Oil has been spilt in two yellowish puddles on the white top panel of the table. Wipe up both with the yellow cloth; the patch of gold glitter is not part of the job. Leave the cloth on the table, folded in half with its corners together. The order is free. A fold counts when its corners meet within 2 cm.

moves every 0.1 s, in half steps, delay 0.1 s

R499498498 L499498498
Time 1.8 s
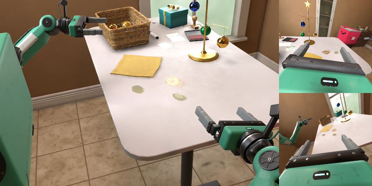C534 R545609388474507596594525524110e505642270 L459594517600507500499504400110e337637473

hold
L502500499503500500500
L507502500506500501500
L514506502507500502500
L519512505510500503500e514504512
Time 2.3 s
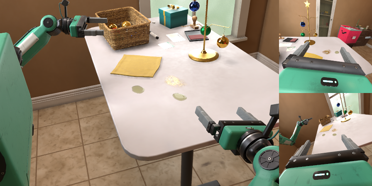C534 R545609388474507596594525524110e506642270 L461594517600507500499507400110e337637474

L525516506512498503500e520508513
L530520507514498505500e522504516
L536520508516500505500e523500520
L542524508522500506500e525500523
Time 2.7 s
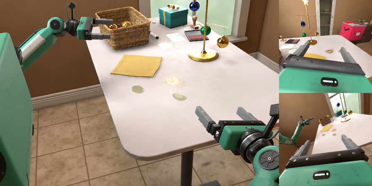C534 R545609388474507596594525524110e506642270 L467599519599510501500516401110e341638476

L545528509526500508500e529502525
L550532509530500510500e534500527
L555532509533500510500e536496530
L559534508536502510500e537494532
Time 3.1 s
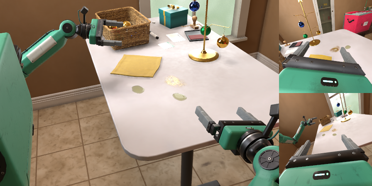C534 R545609388474507596594525524110e505642270 L478605522599516504498536407110e347638482

L562536508540502512500e541494534
L563538510544502514500e544490534
L563538507548504516500e542486536
L565538508553504517500e546484537
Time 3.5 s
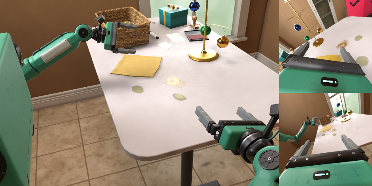C534 R545609388474507596594525524110e505642270 L492614524597524508491562422110e356637489

L563536510558506516500e545482536
L563534510563508517500e548476536
L560532512567508519500
L555532516571508521500
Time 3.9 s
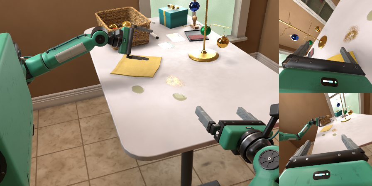C534 R545609388474507596594525524110e506642270 L506622527594531516478588458110e366633496

L550528519574510521500
L544526524578512523500e540456535
L538522529582514525500e535448536
L533516533588516526500e533448533
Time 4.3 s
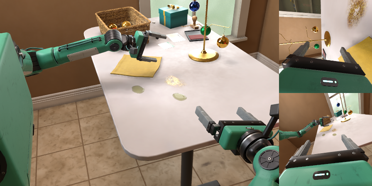C534 R545609388474507596594525524110e505642270 L517629532590534528461591513110e375625504

L528506534594520527500e532450528
L527490532599524524500e528448526
L528472524603530522500e525448523
L531458511606536520500e526450521
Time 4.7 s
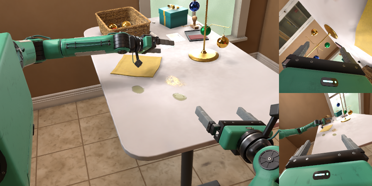C534 R545609388474507596594525524110e505642270 L524630540589528536454550574110e381614510

L532448498606540517500e521454517
L529444485607544514500
L525444476605544512500
L516450472604544511500
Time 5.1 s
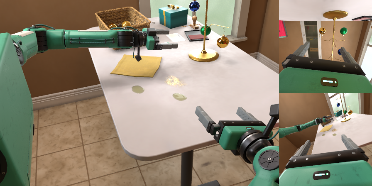C534 R545609388474507596594525524110e505642270 L531619539596514524480473594110e385604514

L508460471603544509500
L501470472600542509500
L496482472595540508500
L491494475586538507500e506470505
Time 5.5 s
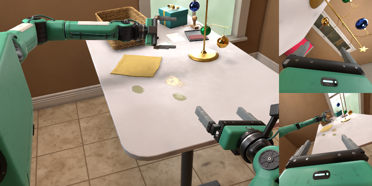C534 R545609388474507596594525524110e505642270 L532612534599512502509413549110e387595516

L485504477579536507500
L481508479573536510500
L479518483565534513500e505476504
L477522487560532512500e504478502
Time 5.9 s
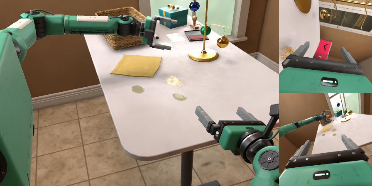C534 R545609388474507596594525524110e505642270 L529614529596523485522403489110e387589517

L474524492555530513500e501482502
L470530498552528515500e501484502
L467530503549528515500e502482503
L465532507548526516500e500480503
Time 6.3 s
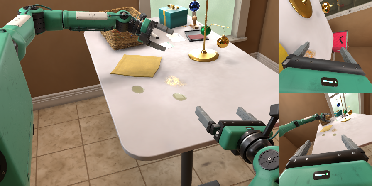C534 R545609388474507596594525524110e505642270 L524620529588541478524419446110e386584517

L463530514543524517500e498484501
L459530519542524518500e498490501
L457532523539524518500e498490501
Re501498502 L457530523537522519500e500488500
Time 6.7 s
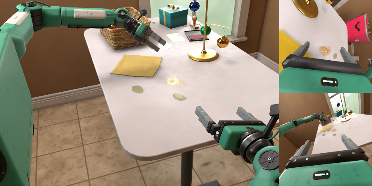C534 R545609388474507596594525524110e505642270 L515628532578559479520445419110e385581517

L457526526535520519500e498490501
Re503500500 L458522527532520518500e500490500
L458522527529518518500e499492498
L461518528525516516500e499494498
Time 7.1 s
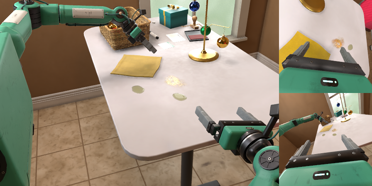C534 R545609388474507596594525524110e505642269 L506634538565574485513469406110e384578517

L459516526522514516500e502494499
Re501498502 L464512525521512514500e500492500
L467512523519512515500e499496498
L469510519515510513500e500498497
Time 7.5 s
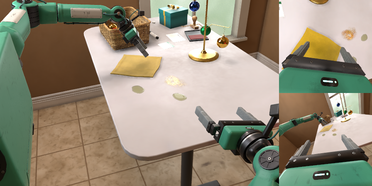C534 R545609388474507596594525524110e505641269 L498638544555583492505487401110e382577517

L472508516514508512500e502496499
L475504517513508510500e502494499
L480502513509506508500e504494499
L483502511508504507500
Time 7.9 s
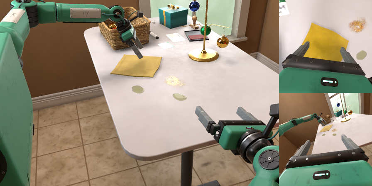C534 R545609388474507596594525524110e506641269 L492640548547588497499496400110e381577517

L488502507506504505500
L491500502
hold
L499496498
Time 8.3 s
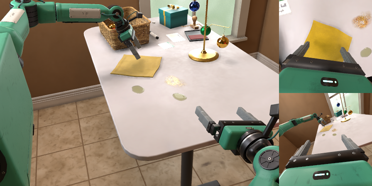C534 R545609388474507596594525524110e506641269 L490641550544590498497500400110e381576517

hold
hold
hold
hold
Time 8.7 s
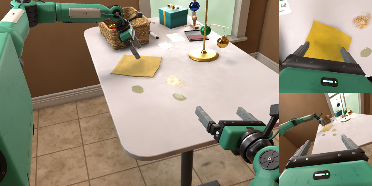C534 R545609388474507596594525524110e506641269 L490641550544590498497500400110e381576517

hold
L499494496
hold
L498496497
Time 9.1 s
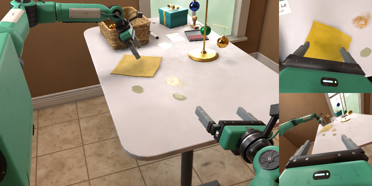C534 R545609388474507596594525524110e506641269 L490641550544590498497500400110e381576517

hold
hold
L500508497
L502522496501498502500
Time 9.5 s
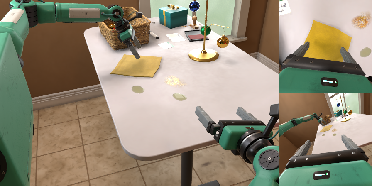C534 R545609388474507596594525524110e506641269 L490641550545590498497500400110e380576516

L501534494501496502500
L499536496502496499500
L499538496
L500538497500498500500
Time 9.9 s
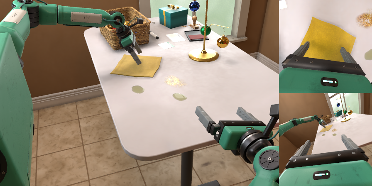C534 R545609388474507596594525524110e506641269 L491649549544590500500500400110e382577517

L500530497500498500500
L500518497
L498510497
L499506498
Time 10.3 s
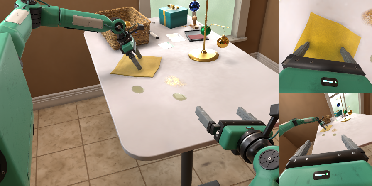C534 R545609388474507596594525524110e506641269 L491655549544590501500500400110e384577517

hold
hold
hold
L496504488500496500500
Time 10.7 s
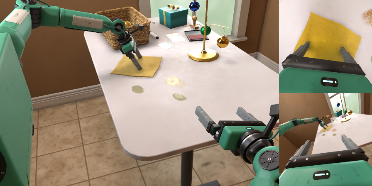C534 R545609388474507596594525524110e506641269 L491655549545589501501500400110e384577517

L491504469500488503500
L486504453500482503500
L485504444500478503500
L482504438498478504500
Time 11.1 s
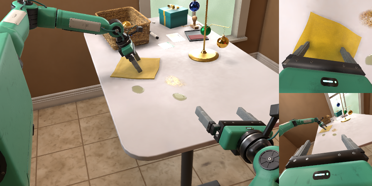C534 R545609388474507596594525524110e506641269 L490655543544590505510501401110e381578517

L482504438498478504500
L482504438498476504500
L484504437498476504500
L487504437498478504500
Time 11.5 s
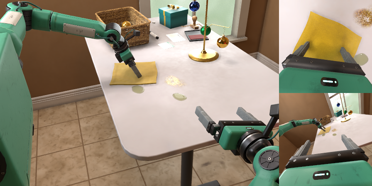C534 R545609388474507596594525524110e506641269 L487655530541591512527500404110e376579516

L492504440498478504500
L496504445500484503500
L499504450498490501500
L502504450
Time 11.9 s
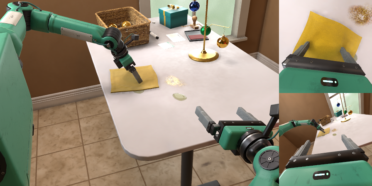C534 R545609388474507596594525524110e506641269 L486655518537591517540500408110e376579516

L505504451498496501500
L509504453500496503500
L510504454
L512504453498496501500
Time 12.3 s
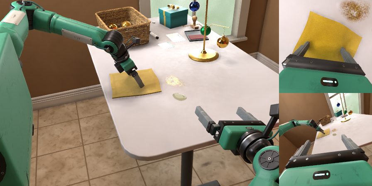C534 R545609388474507596594525524110e506641269 L488655509536592518543501410110e380579516

L510504454498496501500
L509504453498496501500
L509504453
L510504454500498503500
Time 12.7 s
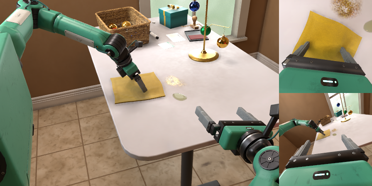C534 R545609388474507596594525524110e506641269 L490655500535592518545500411110e386578517

L510504454500496503500
L512504453498496501500
L510504454498496501500
L510504454
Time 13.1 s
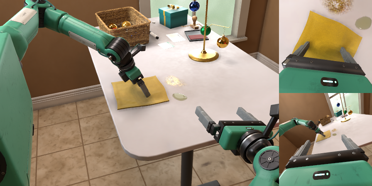C534 R545609388474507596594525524110e506641269 L493655490534592519548500412110e393577518

L510504454498496501500
L512504453
L512504453498496501500
L510504454
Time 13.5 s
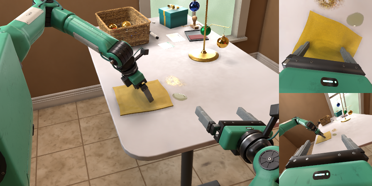C534 R545609388474507596594525524110e506641269 L496655481533592519550500413110e402577518

L510504454498498501500
L513504447498498501500
L517504437
L520504431
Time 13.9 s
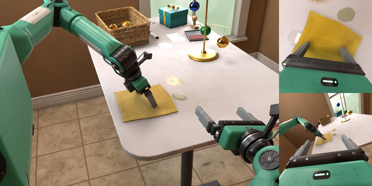C534 R545609388474507596594525524110e506641269 L499655471532593520552500414110e411577517

L527504426
L538504438500500500500
L556504457
L567506482502500499500
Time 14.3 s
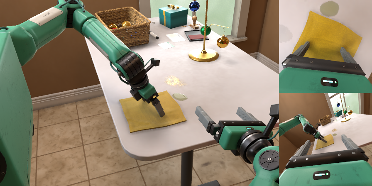C534 R545609388474507596594525524110e506641269 L507655458532593520552500414110e427577513

L570506502500500497500
L571506516502500496500
L571508521
L567508522502500496500
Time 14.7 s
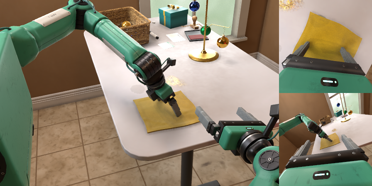C534 R545609388474507596594525524110e506641269 L522655458534592521552500414110e438578509

L559508521
L552508518
L551506517500500497500
L548506516502500496500
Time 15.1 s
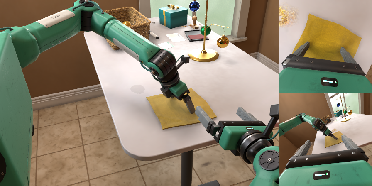C534 R545609388474507596594525524110e506641269 L534655462535591521552500414110e444579506

L548506516
L547506515
L548506513502500496500
L543506510
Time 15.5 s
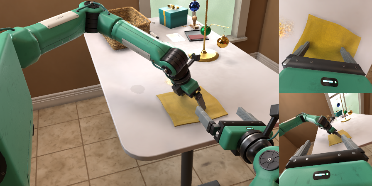C534 R545609388474507596594525524110e506641269 L544655465536590522552500414110e449580503

L536506500
L517506492
L485506484500500500500
L457506480498500501500
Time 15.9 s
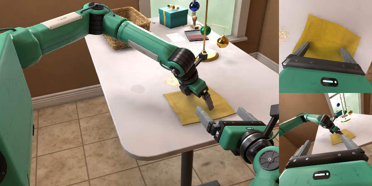C534 R545609388474507596594525524110e506641269 L550655465538590523552500414110e453581500

L441506482
L435504484498500504500
L435504484
L438504485498500504500
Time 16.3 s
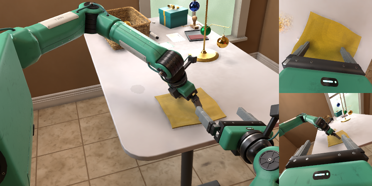C534 R545609388474507596594525524110e506641269 L538655461537590522551500414110e448581503

L441504485498500504500
L455504491
L476504495
hold
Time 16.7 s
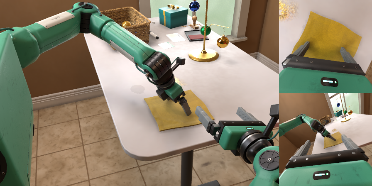C534 R545609388474507596594525524110e506641269 L528655458536591521551500414110e442581507

hold
hold
R497494480 L485486507498500504497
R497490460 L473468514498498504490
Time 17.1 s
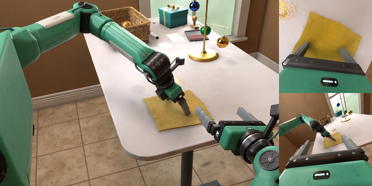C534 R545609388474507596594525524110e506641269 L528655458535591521551500414110e442581507

R495486451 L465462520498490501500
R495484451 L461470522498480501492
R497488450 L460482523500472503500e479490509
R497488450 L460486523500468503492e483492508
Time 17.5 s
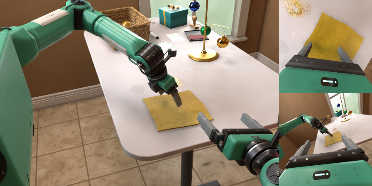C534 R545607378474507596594525523110e503640262 L520648463532592523560500420092e435579510

R497488450e484496472 L458488524500468503500e480494507
R497486450 L455492524500470500492e479498509
R495490454e491496485 L451498525500472500500e473500511
R496486458e491496475 L447500526500474503492
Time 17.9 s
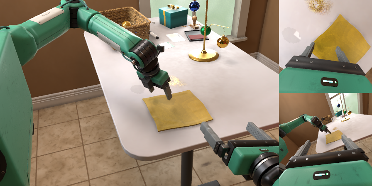C534 R545604367474507596594525523110e500639255 L511647468525592529577500436076e430577512

R496492462 L448508525500480503500
R497490467 L452514519498486501500
R497494480 L469510512
L488502504500498500500
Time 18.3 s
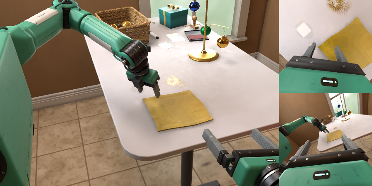C534 R544602359474507596594525523110e497638249 L501649473519593531585500447068e422579515

hold
hold
hold
hold
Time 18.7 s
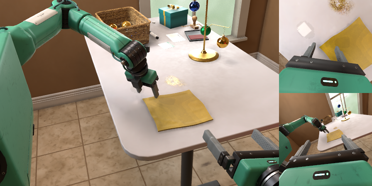C534 R544603359474507596594525524110e497638248 L500649473519593531585500447068e421579515

R497496500 L498500501
R497496500
hold
hold
